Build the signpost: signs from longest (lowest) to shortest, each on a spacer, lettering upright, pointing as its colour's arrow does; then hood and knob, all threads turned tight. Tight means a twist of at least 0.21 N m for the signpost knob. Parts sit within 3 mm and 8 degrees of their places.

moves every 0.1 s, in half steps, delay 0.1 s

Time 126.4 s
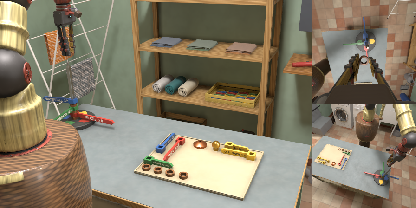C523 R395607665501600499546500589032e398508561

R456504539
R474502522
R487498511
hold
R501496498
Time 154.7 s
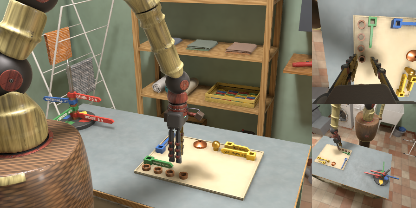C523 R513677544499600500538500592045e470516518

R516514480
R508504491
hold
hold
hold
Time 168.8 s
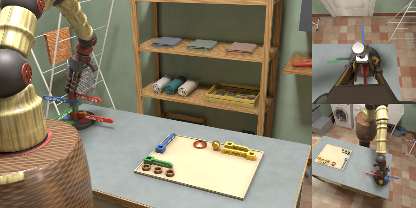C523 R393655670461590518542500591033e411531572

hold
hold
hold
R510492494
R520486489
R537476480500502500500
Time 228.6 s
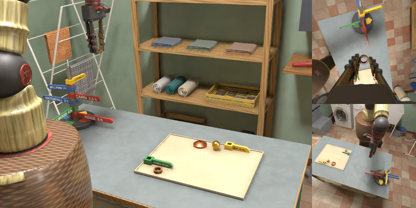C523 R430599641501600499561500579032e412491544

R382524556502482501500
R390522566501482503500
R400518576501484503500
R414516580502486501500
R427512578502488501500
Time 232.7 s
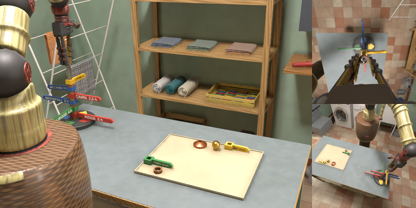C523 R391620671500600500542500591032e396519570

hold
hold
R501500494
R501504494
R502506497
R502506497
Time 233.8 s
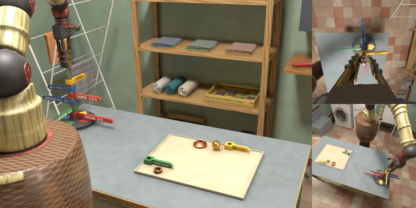C523 R391623671500600500542500591032e395520570

hold
hold
R502506497
R502518497
R502540497
R502556497
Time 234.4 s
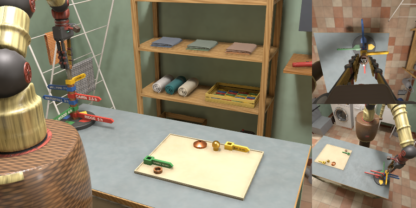C523 R391625671500600500542500591032e395521571

R501558494
R500546496
R502526497
R502512497
hold
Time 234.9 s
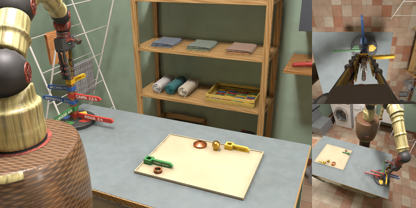C523 R391638671500600500542500591032e395527573

hold
R502498497500498500514
hold
R502498497500500500500
hold
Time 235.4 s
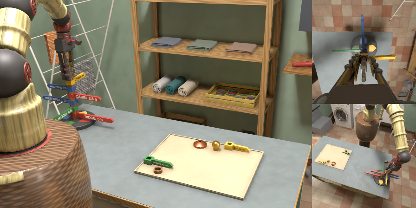C523 R391638671500600500542500591032e395527573

hold
hold
hold
hold
R508490493
R519486488
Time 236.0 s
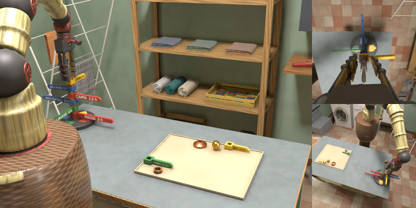C523 R391639671500600500542500591046e395527573

R537476480
R552472470
R568476454
R577488438500500500496
R584504424
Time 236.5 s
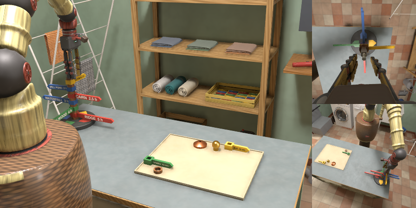C523 R401634665500600500542500591046e400520569

R585518413498502499493
R585532406
R584536403500502500491
R585538401499502502500
R585536401498502499497
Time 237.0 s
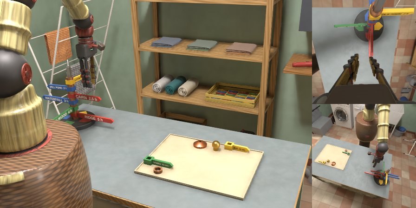C523 R423640644500600501543499590036e411509558

R585538401498502499500
R584538403498502499497
R584536403
R584536403498502499497
R584536403
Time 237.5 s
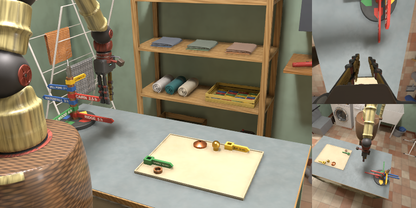C523 R444651619500600500544500590030e423506550

R582538402500502500500
R582538402
R582538402499502497495
R582538402
R582538406499502497496
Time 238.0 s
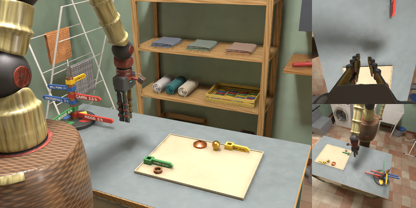C523 R466662594499600500546500589024e437506541

R578540409
R575540414
R567540421498502499500
R562540429
R552536442
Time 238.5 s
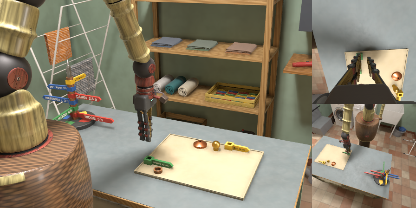C523 R486673572499600500547500588020e452512534

R541532452
R529522466
R517512478
hold
R499498497
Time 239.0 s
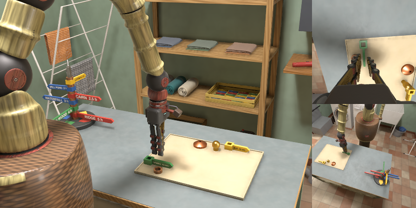C523 R496680561499600500547500588020e461517530

hold
hold
hold
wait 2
R496496500
hold
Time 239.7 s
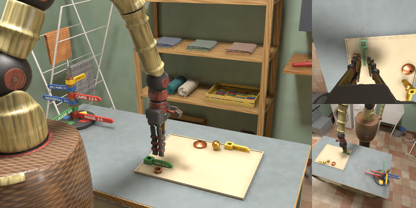C523 R496681561500600500547500588020e461518530

hold
hold
R498504499
R498514499
R497528498
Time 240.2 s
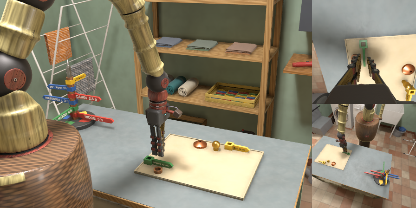C523 R496681561500600500547500588020e461518530

R496540500
R496544500
R498540499
R497526498
R497514498
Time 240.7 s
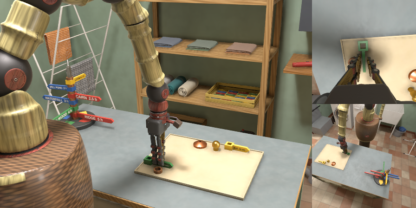C523 R496692561500600499547501588020e465526533

R498502499
hold
hold
R498496499500500500480
hold
hold
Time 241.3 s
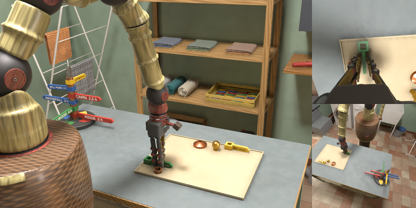C523 R496693561500600500547500588020e465528534

hold
hold
hold
hold
hold
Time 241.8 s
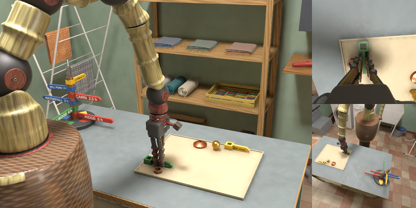C523 R496693561500600500547500588010e465528534

hold
hold
hold
hold
R497486498
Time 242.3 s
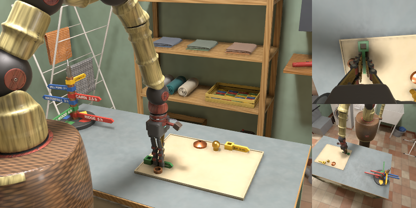C523 R496693561500600500547500588009e465528534

R497474498
R497452501
R494434506500502500500
R482418519500508500500
R467412537500516500500
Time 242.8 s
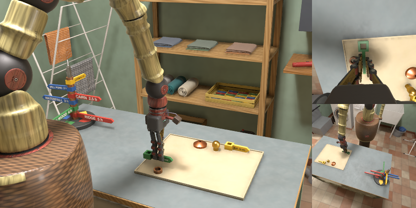C523 R495685562500600500548500588009e462521532

R451412557500524500500
R437418572499530502500
R430422582499534502500
R428424588501538503500
R426426589502538501500
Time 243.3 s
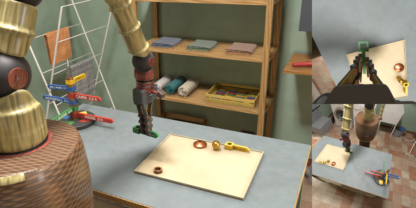C523 R483664577501600499566500576009e447506534

R426426589502538501500
R424426588502538501500
R426426589501538503500
R426426589501538503500
R426426589499538502500
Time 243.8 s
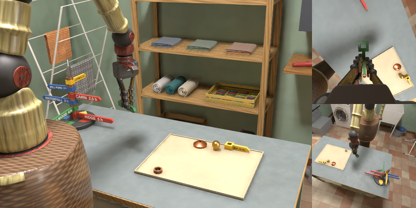C523 R464646600501600500587499550009e432498538

R425424590500538500500
R426426589502538501500
R426426589502538501500
R427428587502538501500
R427428590502538501500
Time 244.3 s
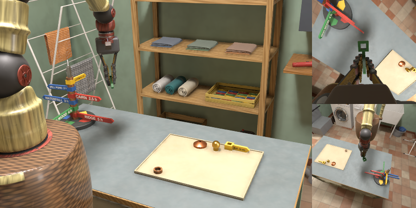C523 R445628623501600500598500518009e420495542

R427432590502538501500
R424438592502538501500
R423448594502538501500
R422464596502538501500
R422476596502538501500
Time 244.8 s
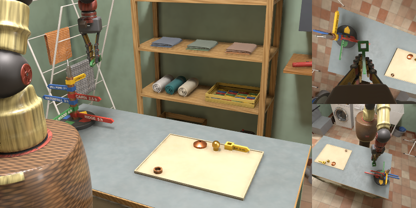C523 R425612647501600500599499484009e411499552

R425492590502532501500
R433500579502526501500
R449504560502516501500
R463502543502508501500
R479500525
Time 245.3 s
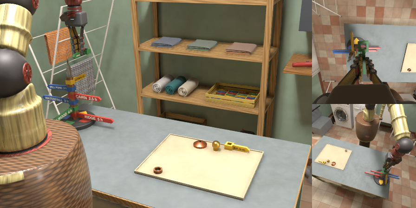C523 R407610669501600499591499459009e403514567

R490498513
R498498503502500501500
hold
hold
R500496496
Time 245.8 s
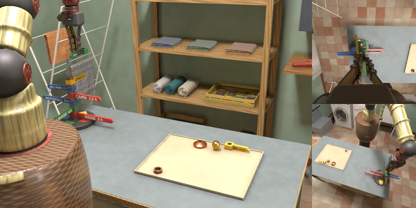C523 R404610674500600500591500458009e401518570

hold
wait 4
R503496495
R506496494
R506496494
hold
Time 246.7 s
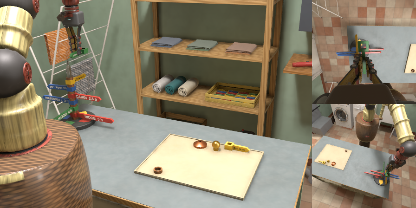C523 R404610673500600500591500458009e401518570

hold
hold
R488496484
R472498472
R450498455
R435498441
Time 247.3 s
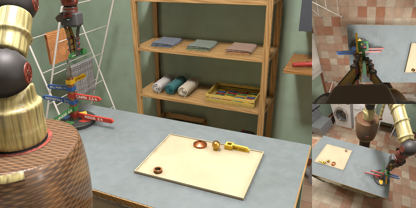C523 R401611671500600500591500458009e400515568

R435504441
R447514451
R470530471
R491538488
R501532498
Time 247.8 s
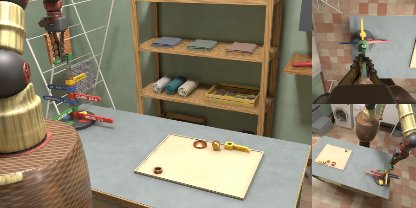C523 R387614659501600500591499458009e394507561

R504518498
R501506494
hold
hold
hold
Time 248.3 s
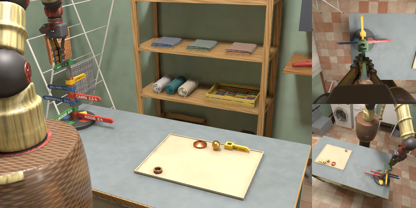C523 R387620659500600500591500458009e393509562

hold
hold
R503496499
hold
hold
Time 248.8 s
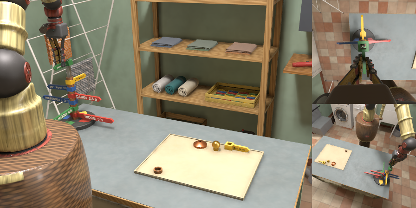C523 R387620659500600500591500458009e393509562

hold
R501500498
R499502497
R499506497
R499508497
R502508497
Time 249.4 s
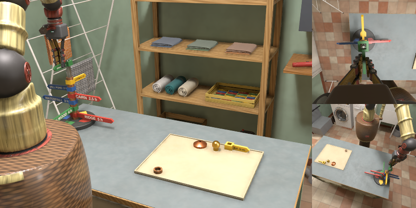C523 R387621660500600500591500458009e393510563

R502506497
R502504497
R502500497
hold
hold
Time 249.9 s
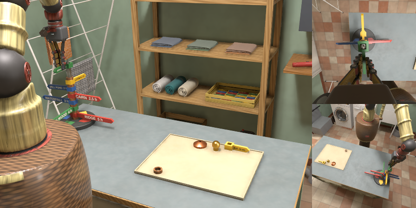C523 R386623660500600500591500458009e393511563

hold
hold
hold
R500494496
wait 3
R502504497
R502514497
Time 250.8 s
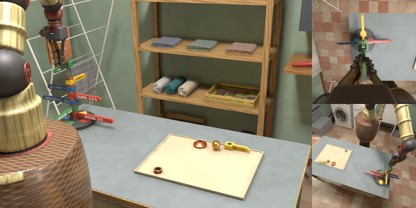C523 R386623660500600500591500458009e393511563

R502532497
R502544497
R502546497
R502536497
R502520497
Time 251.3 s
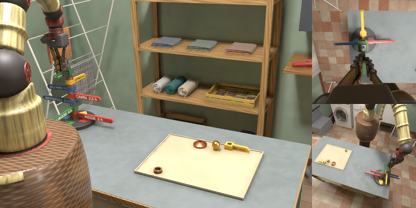C523 R386632660500600499591500458009e393515565

R502508497
hold
R502498497
hold
R502498497
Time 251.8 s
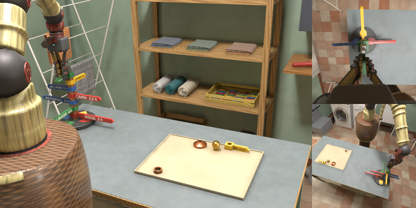C523 R386635660500600500591500458009e393517566

hold
hold
R502496497500500500521
hold
hold
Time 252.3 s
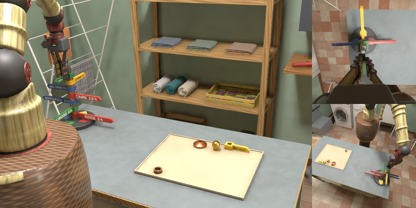C523 R386636660500600500591500458009e393517566

hold
hold
hold
hold
hold
